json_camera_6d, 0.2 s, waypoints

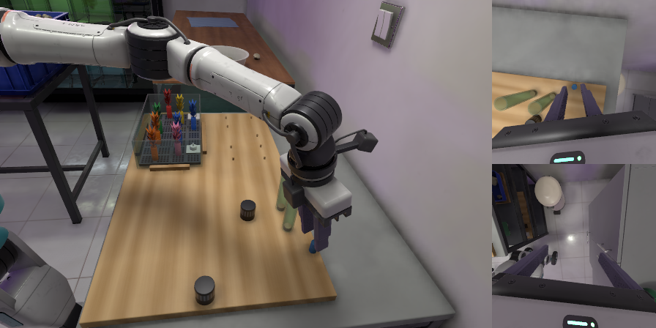R -113 321 -20, -6 80 59, -8 59 -80, 128. L 129 133 538, 18 73 66, 39 56 -73, 33. Base. Camera 486, 6 -80 -59
{"right": {"position": [-0.113, 0.321, -0.020], "rotation": [0.995, 0.095, -0.027, -0.078, 0.588, -0.805], "gripper": 0.128}, "left": {"position": [0.129, 0.133, 0.538], "rotation": [0.903, -0.387, 0.185, 0.391, 0.563, -0.728], "gripper": 0.033}, "base": [0.000, 0.000, 0.000]}

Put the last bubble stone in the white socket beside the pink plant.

{"right": {"position": [-0.113, 0.321, -0.020], "rotation": [0.995, 0.095, -0.027, -0.078, 0.588, -0.805], "gripper": 0.128}, "left": {"position": [0.129, 0.147, 0.548], "rotation": [0.903, -0.387, 0.185, 0.391, 0.563, -0.728], "gripper": 0.033}, "base": [0.000, 0.000, 0.000]}
